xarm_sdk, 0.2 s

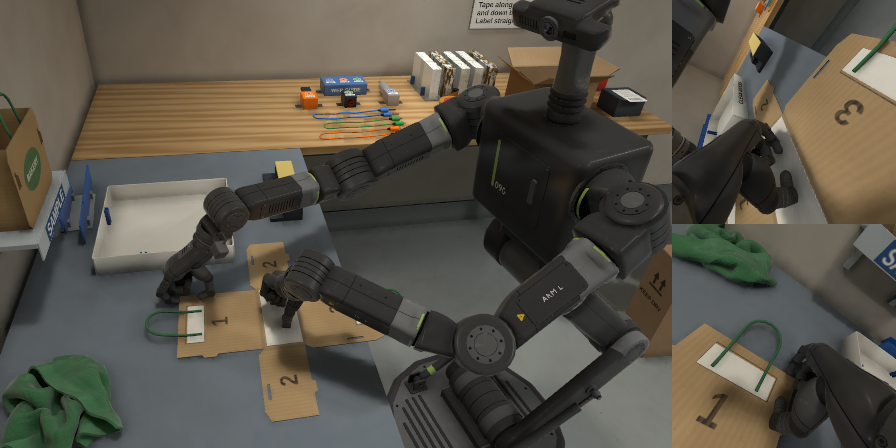R 726 -156 2, -6 11 -99, 98 -17 -8, 20, tips 17 24 107, 17 73 109, 6 43 74, -10 40 66, -22 39 60. L 558 -62 -1, 26 -4 -97, 16 99 0, 14, tips 16 -26 105, 18 -67 105, 6 -44 73, -10 -40 65, -22 -39 58. Base. Camera 790 703 799, -33 -74 -58, -93 37 5
right.set_servo_cartesian([726.2, -156.1, 2.3, -175.2, -5.8, 79.5])
right.set_gripper_position(176)
right.move_thumb(16.5, 23.6, 106.5)
right.move_index(16.7, 73.5, 108.9)
right.move_middle(6.0, 43.5, 74.4)
right.move_ring(-10.1, 40.0, 66.1)
right.move_little(-21.6, 39.3, 59.6)
left.set_servo_cartesian([557.7, -62.4, -1.1, -179.9, 15.1, 170.6])
left.set_gripper_position(127)
left.move_thumb(16.2, -25.9, 104.8)
left.move_index(17.6, -66.8, 105.2)
left.move_middle(6.5, -43.7, 73.3)
left.move_ring(-9.6, -40.5, 64.5)
left.move_little(-21.6, -39.5, 58.4)
base.move(0.0, 0.0, 0.0)

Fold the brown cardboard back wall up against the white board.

right.set_servo_cartesian([723.4, -156.5, 15.9, -174.9, -5.8, 79.4])
right.set_gripper_position(158)
right.move_thumb(16.5, 23.5, 106.6)
right.move_index(16.8, 69.0, 107.6)
right.move_middle(6.0, 43.5, 74.9)
right.move_ring(-10.7, 40.1, 66.1)
right.move_little(-21.1, 38.5, 59.2)
left.set_servo_cartesian([557.7, -61.2, -8.2, -180.1, 14.9, 170.7])
left.set_gripper_position(147)
left.move_thumb(16.7, -24.7, 106.4)
left.move_index(16.8, -69.1, 107.1)
left.move_middle(6.5, -43.8, 72.6)
left.move_ring(-9.7, -40.5, 64.7)
left.move_little(-21.4, -39.5, 58.5)
base.move(0.0, -0.1, 0.0)
